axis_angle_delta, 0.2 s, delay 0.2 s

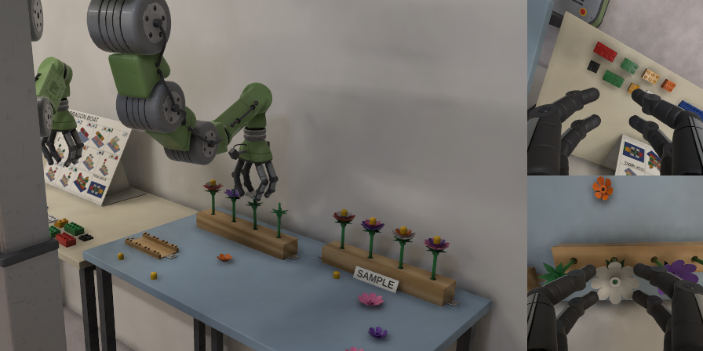R 568 -94 932, 0 0 -100, 6 100 0, 42, tips 18 -29 146, 18 29 146, -18 29 147, -18 -29 146. L 333 441 976, 0 0 -100, -38 93 0, 36, tips 18 26 147, 18 -26 147, -18 -25 147, -18 26 147. Base. Camera -650 -1084 1453, 75 59 -29, 62 -78 1

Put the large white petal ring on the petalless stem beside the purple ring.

right position: 0.2 -0.2 -1.2; rotation: 0.51 -0.86 0.01 0.1; gripper: 2.7; thumb: 0.0 0.2 0.0; index: 0.0 -0.4 -0.1; middle: 0.0 -0.4 -0.1; ring: 0.0 0.3 -0.1
left position: 0.0 0.0 0.0; thumb: 0.0 0.0 0.1; index: 0.0 0.0 0.0; middle: 0.0 0.0 0.0; ring: 0.0 0.0 0.0
base: 0.0 0.0 0.0
